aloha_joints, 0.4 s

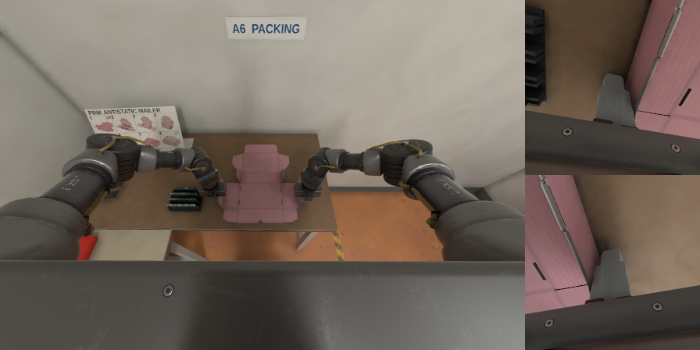R joints 63 20 -110 74 -55 -16 -37, 481 -194 826, 0 0 -100, 0 -100 0, 0. L joints 66 22 -116 75 -51 -14 -36, 482 216 826, 1 0 -100, 0 -100 0, 0. Torso joints 937. Base. Head 0 58. Camera 119 0 1618, 53 0 -85, 0 -100 0
[1.143, 0.382, -2.019, 1.315, -0.883, -0.243, -0.633, 0.00, 1.097, 0.354, -1.918, 1.285, -0.952, -0.284, -0.651, 0.00, 0.937, 0.000, 0.000, 0.000, 0.002, 1.010]

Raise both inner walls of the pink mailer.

[1.114, 0.351, -2.024, 1.256, -0.860, -0.235, -0.653, 0.00, 1.072, 0.322, -1.925, 1.220, -0.928, -0.273, -0.676, 0.00, 0.937, 0.000, 0.000, 0.000, 0.002, 1.010]
